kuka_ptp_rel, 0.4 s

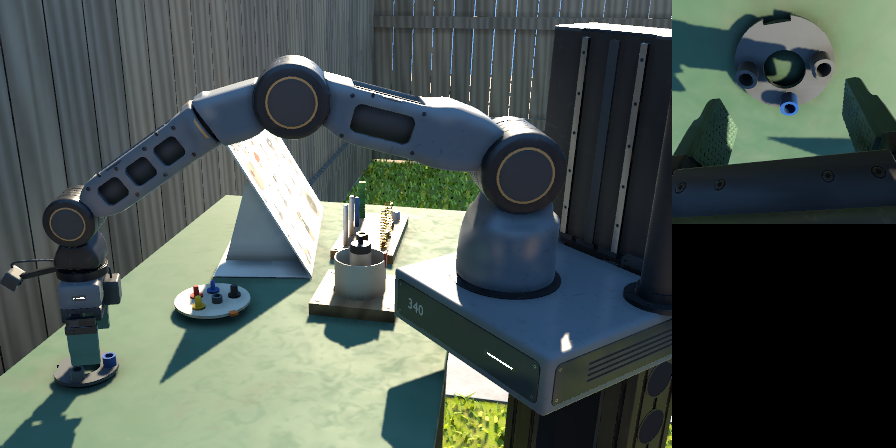R joints 29 66 59 1 55 -9, 591 -282 60, 1 -1 -100, -36 -93 0, 94. Torso joints 565. Base. Camera 759 678 561, -49 -80 -34, -85 52 0

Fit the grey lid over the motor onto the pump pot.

PTP_REL {A1 -0.03, A2 6.82, A3 -8.70, A4 -0.13, A5 1.87, A6 2.22}
